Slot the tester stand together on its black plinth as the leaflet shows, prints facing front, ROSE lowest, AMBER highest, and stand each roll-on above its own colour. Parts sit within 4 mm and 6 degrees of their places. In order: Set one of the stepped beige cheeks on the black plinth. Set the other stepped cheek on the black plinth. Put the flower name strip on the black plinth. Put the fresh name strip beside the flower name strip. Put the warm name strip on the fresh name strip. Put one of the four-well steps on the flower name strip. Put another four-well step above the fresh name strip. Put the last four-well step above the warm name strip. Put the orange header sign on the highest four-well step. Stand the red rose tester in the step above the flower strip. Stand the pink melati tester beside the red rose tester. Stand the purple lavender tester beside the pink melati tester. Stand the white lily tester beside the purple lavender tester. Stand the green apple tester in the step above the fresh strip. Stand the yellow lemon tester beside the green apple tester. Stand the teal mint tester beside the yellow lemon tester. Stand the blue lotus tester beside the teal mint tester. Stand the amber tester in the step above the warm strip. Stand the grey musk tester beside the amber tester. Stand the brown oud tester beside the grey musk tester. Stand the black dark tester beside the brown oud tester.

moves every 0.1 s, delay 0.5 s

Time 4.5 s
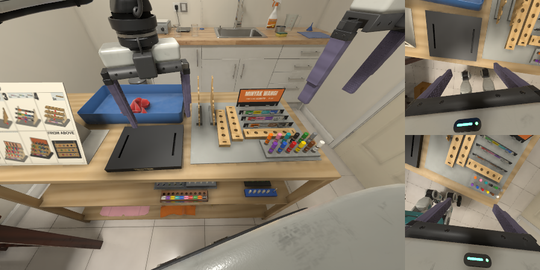C548 R572545321500600500595500531128e620496266 L472562318500600500595500531128e414506271 E482548

hold
R500497500 L500498500
R500491500e500491500 L500491500e500491500
R500483500e500483500 L500483500e500482500
R500477500e500478500 L500477500e500478500
R500474500e498476500 L500474500e501477500
R500476500e499477500 L500475500e501478500
R500480500e500480500 L500479500e500479500
R500481500e500480500 L500481500e500480500
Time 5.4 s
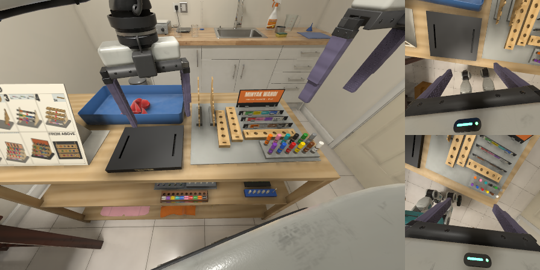C548 R572544321500600500595500531128e620495265 L472561318500600500595500531128e414506271 E482548

R500482500e501481500 L500482500e499481500
R500486500e502483500 L500487500e498483501
hold
hold
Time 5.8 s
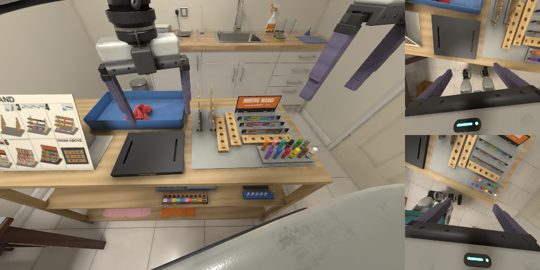C548 R572543321500600500595500531128e619495266 L472560318500600500595500531128e414505271 E482548

hold
R500499500 L500498500
hold
B500500502
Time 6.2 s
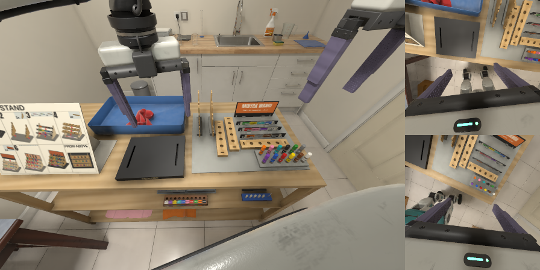C548 R572545321500600500595500531128e620496266 L472562318500600500595500531128e414506271 E482548

B504500511
B509500527
R498500502 L498501501 B514501544
B518501557
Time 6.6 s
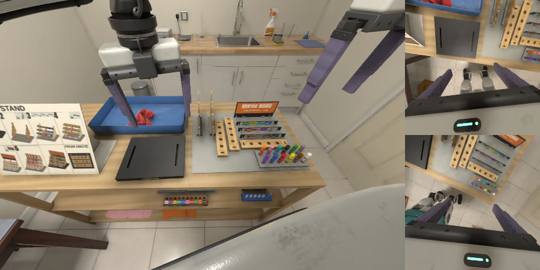C548 R572545321500600500595500531128e620496266 L472562318500600500595500531128e414506271 E482548

B520501563
R499500500 B520501562
B517501554
B513501541
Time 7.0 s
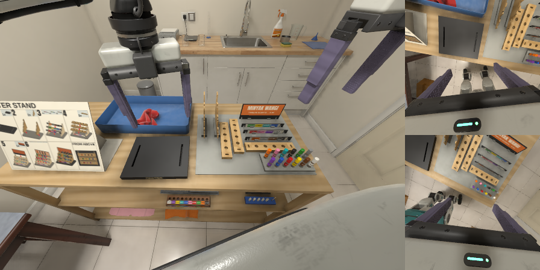C548 R572545321500600500595500531128e620496266 L472562318500600500595500531128e414506271 E482548

B508500525
R502499499
R503500499 L502499500
hold
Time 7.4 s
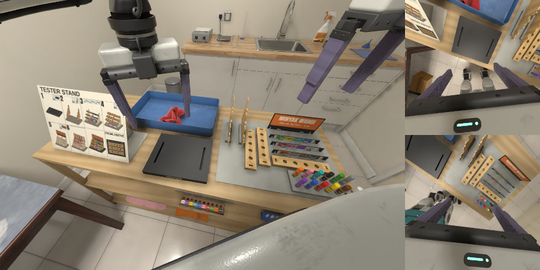C548 R572545321500600500595500531128e620495265 L472562318500600500595500531128e414506271 E482548

hold
hold
hold
hold
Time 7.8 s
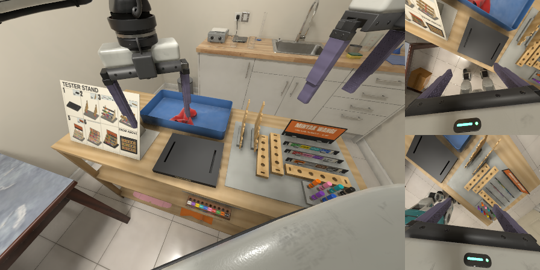C548 R572545321500600500595500531128e620495266 L472562318500600500595500531128e414506271 E482548

E499500
E486498
E461494
E436490
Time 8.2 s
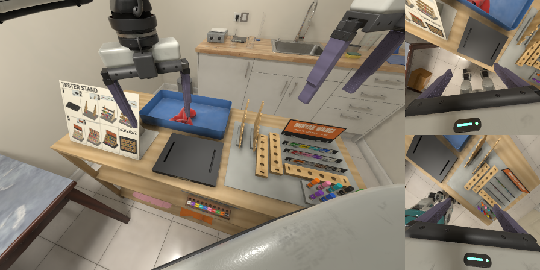C548 R572545321500600500595500531128e620496266 L472562318500600500595500531128e414506271 E482548

E428489
E442491
hold
hold
hold
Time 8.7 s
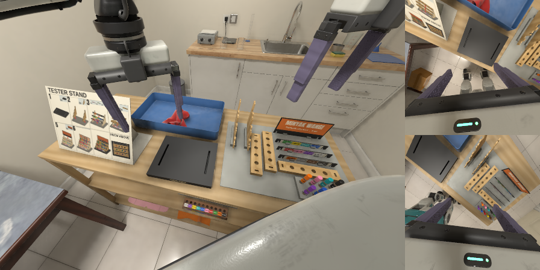C547 R560545329500600500590500543128e614496281 L460562314500600500590500543128e409506259 E475547

hold
hold
hold
hold
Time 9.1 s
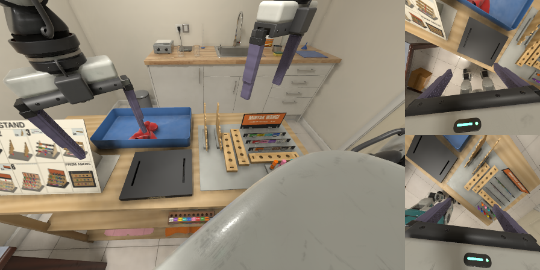C545 R539546339500600500580500560128e602497302 L445563304500600500580500560128e405507241 E463545

hold
R502500502500501501500
R504500506500503503500
R506501509501505504500
R508502512501507505500e509511498
R510503515500508507500e511515498
R512505518500509508500e513520499
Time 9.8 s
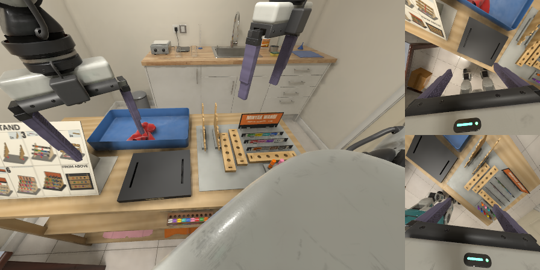C545 R539546339500600500580500560128e602497303 L444563304500600500580500561128e405507240 E463545

R512507521500510509500e513525501
R512510523500511510500e512528503
R510514524499512510500
R507517525498512510500
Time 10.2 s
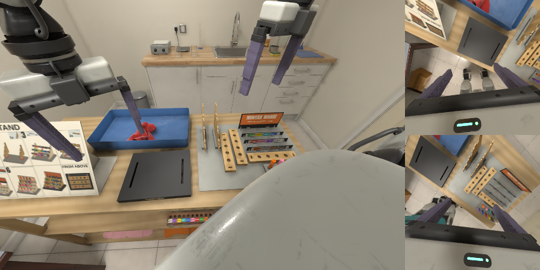C545 R542547345491600501585507552128e606503302 L444563304500600500580500561128e405507240 E463545

R503521525497510510500e502535511
R497524526496509509500e498537514
R490526526496508509500e494537518
R483526525496507508500e488535519
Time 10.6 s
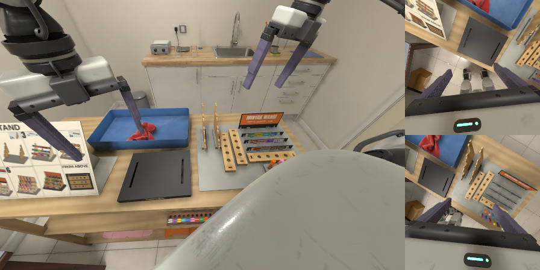C545 R547551354476597503590521537128e611516304 L444563304500600500580500561128e405507240 E463545

R475525524497505506500e482532523
R467523523497503504500e476526525 Le501498500
R460519522498502503500e471518527
R455514522e467513527
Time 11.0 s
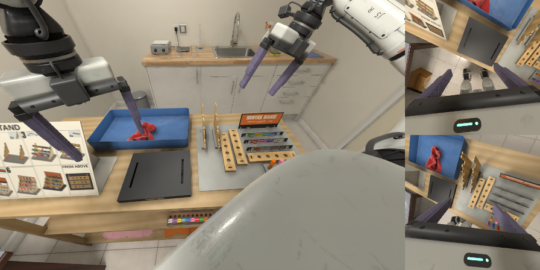C545 R546561366462592501590537522128e611532310 L444563304500600500580500561128e405507240 E463545

R453510519501500499500e464507526
R453506516502499497500e463500524
R457502513502499494500e462496521
R466500511502501491500e464489518
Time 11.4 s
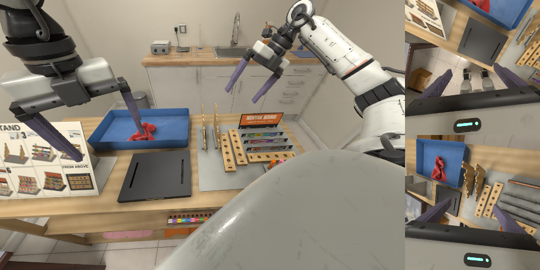C545 R532571376455589498588545515128e600544321 L444563304500600500580500561128e405507240 E463545

R475498509502502488500e465485515
R482494508503503487500e468483512
R486490507505504487500e470482508
R489487507506504488500e474481506
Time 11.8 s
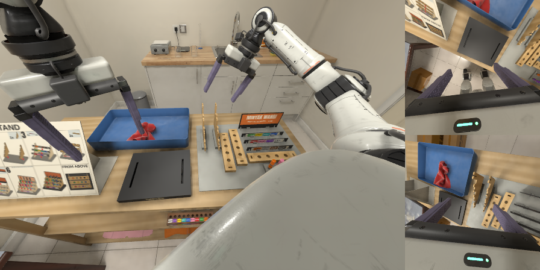C545 R512574383460591499590540517128e583544331 L444563304500600500580500561128e405506240 E463545

R492486508506504489500e477479504
R495485508506504490500e480481502
R496484506506504492500e484483501
R498487504505503493500
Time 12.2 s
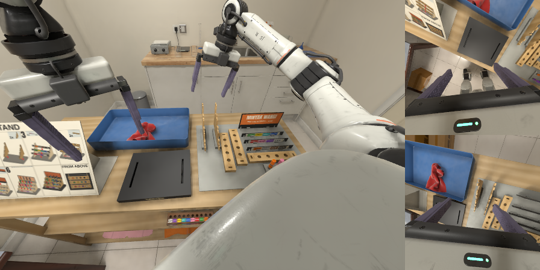C545 R503572386478597504597521514128e568537337 L444563304500600500580500561128e405507240 E463545

R499490504504502495500
R499494503
R500497501501501499500
hold
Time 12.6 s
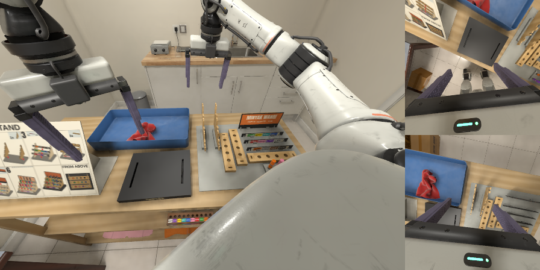C545 R500566389494599514599505509128e559529338 L444563304500600500580500561128e405507240 E463545

hold
hold
R500509500500500500460 L494500494
R500520500500500500460 L487500486
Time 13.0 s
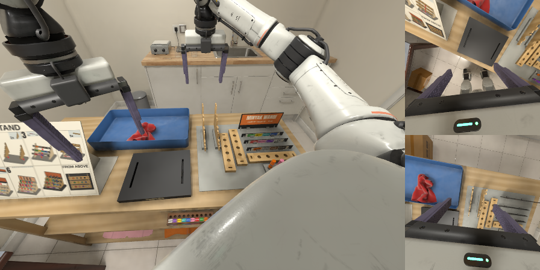C545 R500563391499598517600500507128e556527338 L444563304500600500580500561128e405507240 E463545

R500532500500500500460 L478500476
R500541500 L471500468
R500547500499500501460 L466500464
R500549500499500501460 L465500463
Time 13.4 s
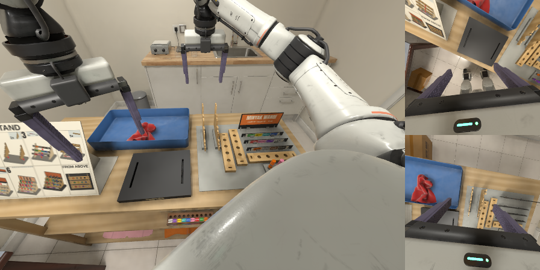C545 R500564391499598518600500507128e556527338 L443563303500600500580500561128e404507239 E463545

R500546500500500500461 L465500462
R500541499 L465500462
R500531500 L465500462
R500521500 L466500462e486507456
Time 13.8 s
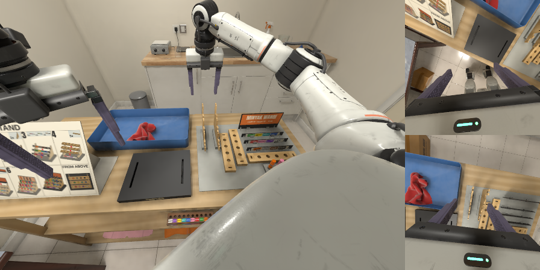C545 R500581391499599517600500507073e560535338 L431563290500600501580499561128e393508226 E463545

R500511500 L465500461e490506455
L465500462
L465499462
R500500500 L466500463
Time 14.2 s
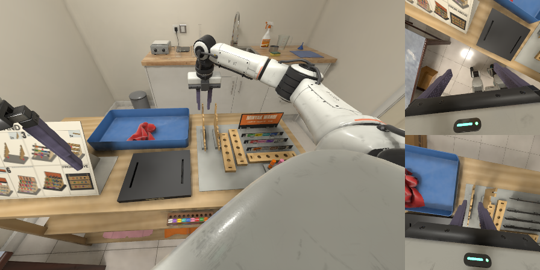C545 R500599391499599517600500507034e563542338 L416563273500600501580499561128e383512207 E463545

L468500465
L471500469
L478500476
L485500484
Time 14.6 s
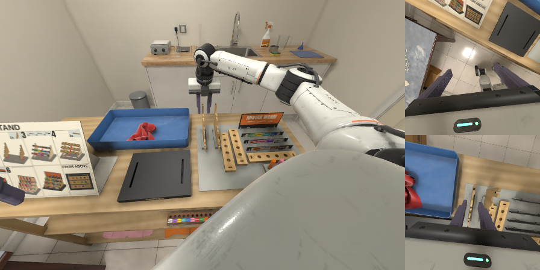C545 R500601391499599517600500507034e563543338 L401563257500600501580499560128e379517187 E463545

L492500492
L497500497
hold
hold
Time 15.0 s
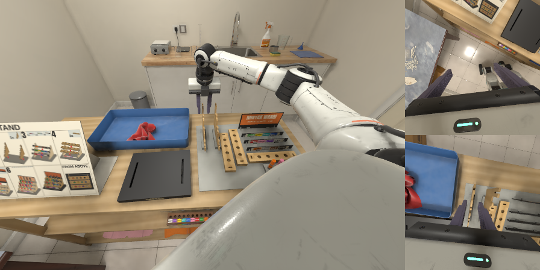C545 R500601391499599517600500507034e563543338 L389563243500600501580499560128e380522173 E463545

R500507500
R500516500
R499524500
R499528499
R499527499
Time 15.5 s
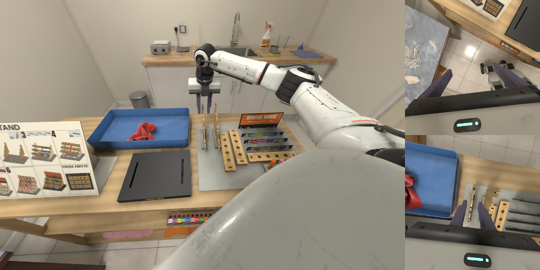C545 R500601390499599517600500507034e563543338 L386563241500600500580500561128e380523171 E463545

R499524499
R500516500
R500509500
hold
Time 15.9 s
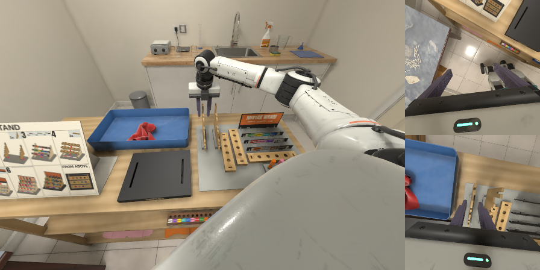C545 R500609390499599517600500507034e563547338 L386563241500600500580500561128e380523171 E463545

hold
R500500500500500501466
hold
hold
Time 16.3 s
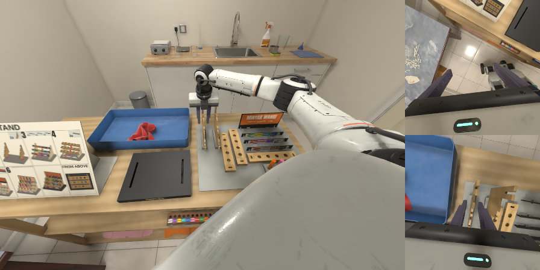C545 R499618390499599517600500507034e563550337 L386563241500600500580500561128e380523171 E463545

hold
hold
hold
R500498500
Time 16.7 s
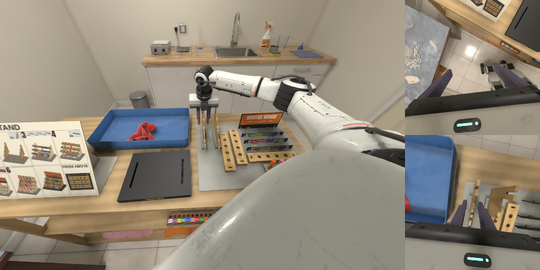C545 R499619390498598517600501507033e563550337 L386563241500600500580500561128e380523171 E463545

R500491500
R499481500
R497471497
R492463492
R484463483
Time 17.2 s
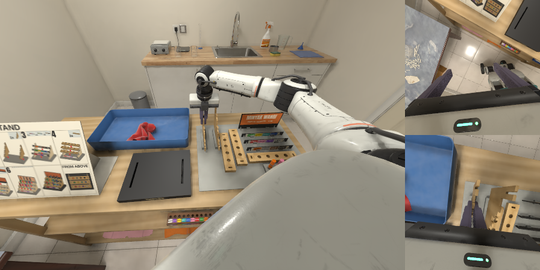C545 R499618390498599517600501507006e563550337 L386563241500600500580500561128e380523171 E463545

R476468474500499499500
R471476471
R468483472e479490503
R464491472
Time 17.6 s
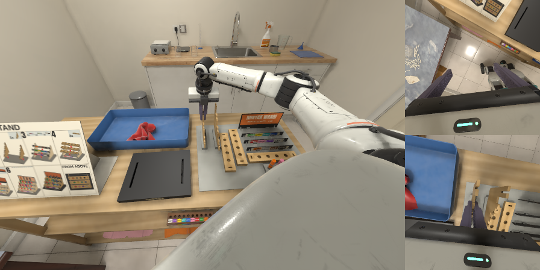C545 R498607389498598517600501507006e563546338 L386563241500600500580500561128e380523171 E463545

R461497471
R459500471
R458500471499499501500
R458501472
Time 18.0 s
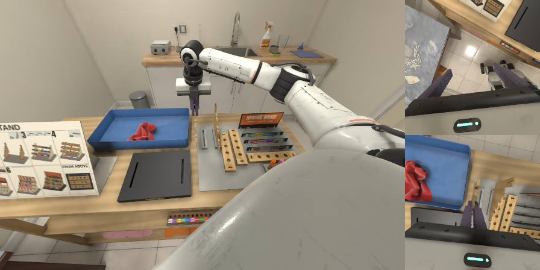C545 R486595377499598518600500507006e556541339 L386563241500600500580500561128e380523171 E463545

R457502472500499500500
R457504472
R457506472
R458509473
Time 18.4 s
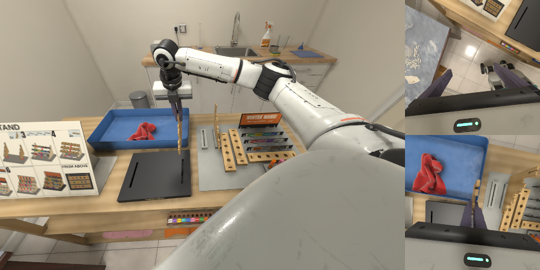C545 R468595364498599517600500508006e542540339 L386563241500600500580500561128e380523171 E463545

R458512474500499501500
R458515474
R460517475
R465518478
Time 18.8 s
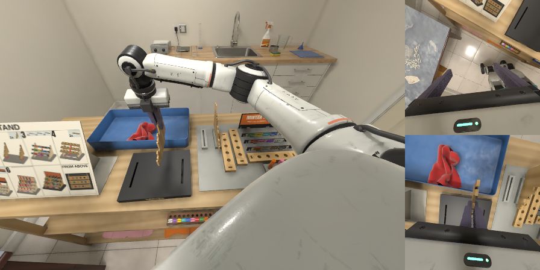C545 R449596352499599517600500509006e524540335 L386563241500600500580500561128e380523171 E463545

R472519483
R484519490
R494518496
R499511500
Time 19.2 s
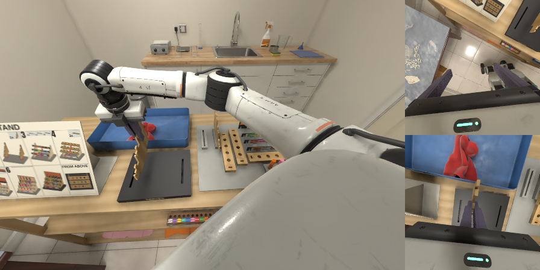C545 R431603340499599517600500509006e507542326 L386563241500600500580500561128e380523171 E463545

hold
R500500500
hold
hold
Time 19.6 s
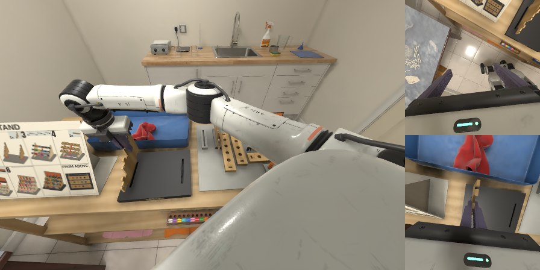C545 R423611335498599517600500509006e500546320 L386563241500600500580500561128e380523171 E463545

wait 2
R500500500
R499502500
R499504500501501499500
R500505500
R500505500500500500500
R500505500
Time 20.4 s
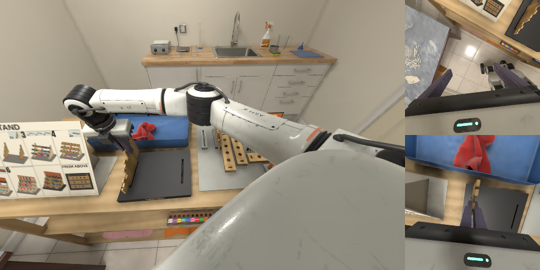C545 R423612335498599517600500509006e500546320 L386563241500600500580500561128e380523171 E463545

R500505500
R500506500
R500505500
R500505500
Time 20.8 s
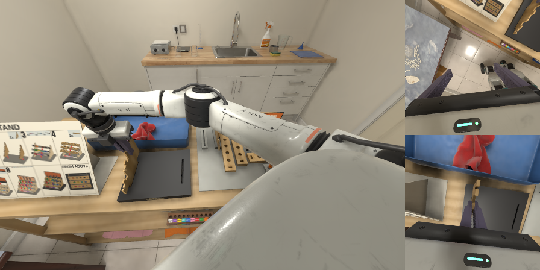C545 R423614335499598518600500509006e499547319 L386563241500600500580500561128e380523171 E463545

R500505500
R500505500
R501503500
hold
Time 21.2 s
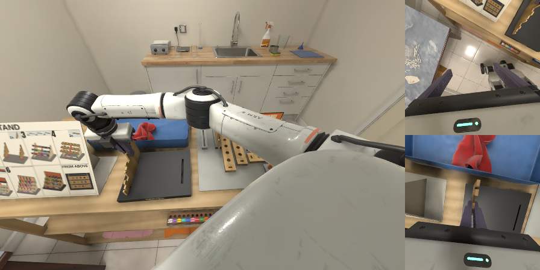C545 R423617335499598517600500509006e499548319 L386563241500600500580500561128e380523171 E463545

hold
R500502500
hold
R500500500500500500500
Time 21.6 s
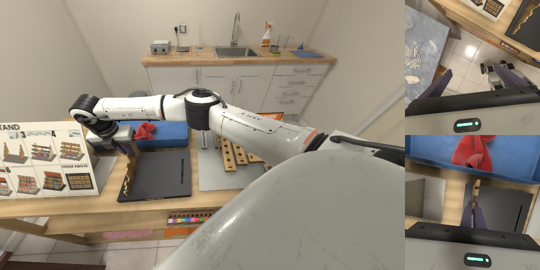C545 R423618335498598517600500509006e499549319 L386563241500600500580500561128e380523171 E463545

hold
hold
hold
R500500500500500500514
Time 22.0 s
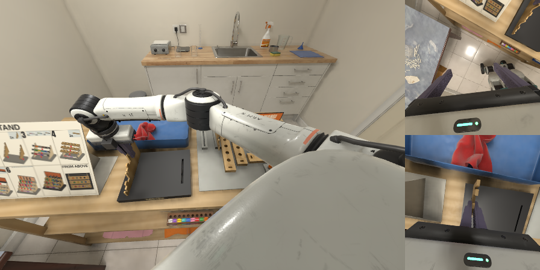C545 R423618335498598517600500509006e499549319 L386563241500600500580500561128e380523171 E463545

hold
hold
hold
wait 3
R500494500
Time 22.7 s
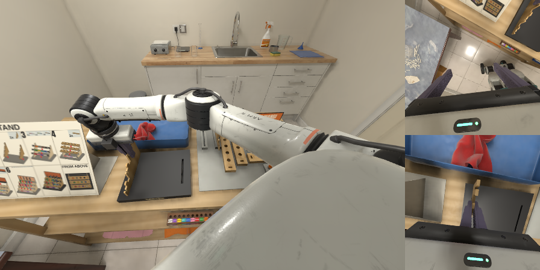C545 R423618335498598517600500509006e499549319 L386563241500600500580500561128e380523171 E463545

R500484500
R501471500
R501461500
R508464502
R518475505499500499500
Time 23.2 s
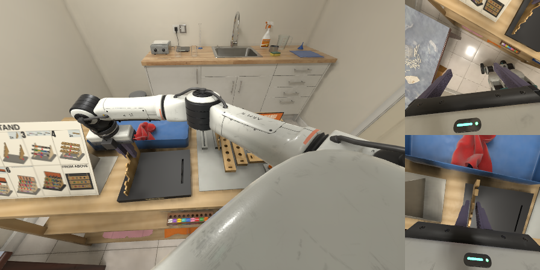C545 R423618335498598517600500509020e499549319 L386563241500600500580500561128e380523171 E463545

R531488512498500499500
R541496517497500500514
R547499522
R548500524497501499500
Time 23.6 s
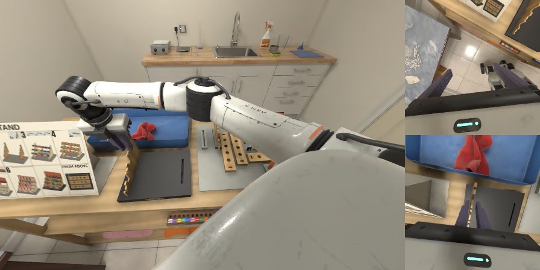C545 R424603336498598518600501509020e501542322 L386563241500600500580500561128e380523171 E463545

R548500525
R547500527497500499500
R547500528497500499500
R547501528497501499500
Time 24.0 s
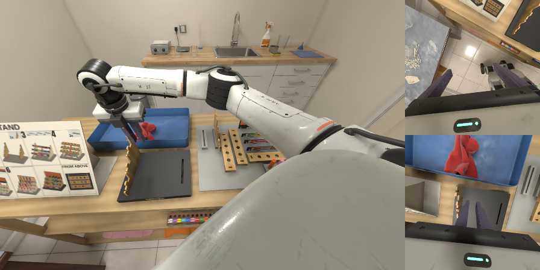C545 R441600343498599515600501509026e517541332 L386563241500600500580500561128e380523171 E463545

R546501528497501499500
R546500529497500499500
R546499529497500500500
R546500529497500500500
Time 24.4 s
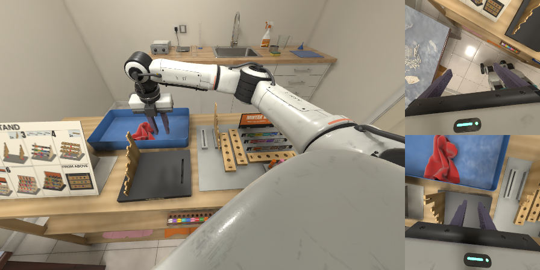C545 R462600354499599511600500508034e537542338 L386563241500600500580500561128e380523171 E463545

R546499529498500499500
R546498529498501499500
R545497529498501499500
R544496529498500499500
